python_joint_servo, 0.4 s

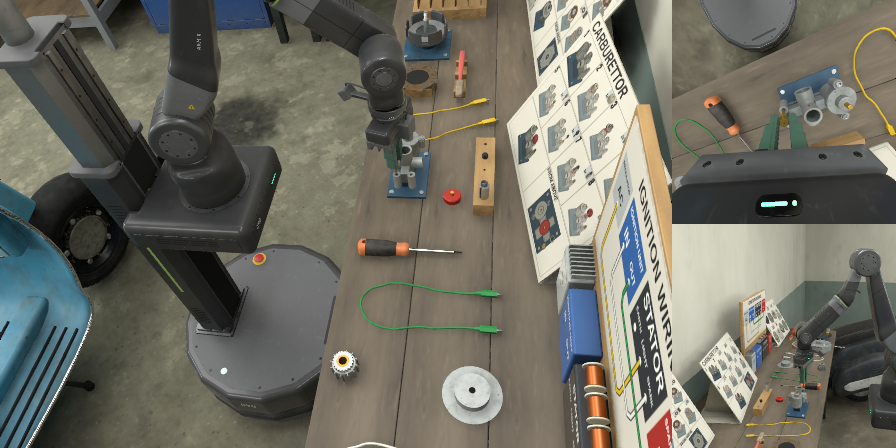R joints -13 32 103 0 45 -150, 467 29 939, 0 0 -100, 29 96 0, 14. Torso joints 480. Base. Camera 635 -717 1732, -25 57 -78, 97 18 -18
arm.servo_j([-0.230, 0.553, 1.802, 0.004, 0.789, -2.623])
arm.gripper.move(0.014)
torso.move(0.480)
base.move(0.000, 0.000, 0.000)

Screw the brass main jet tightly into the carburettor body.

arm.servo_j([-0.231, 0.572, 1.805, 0.005, 0.768, -2.622])
arm.gripper.move(0.000)
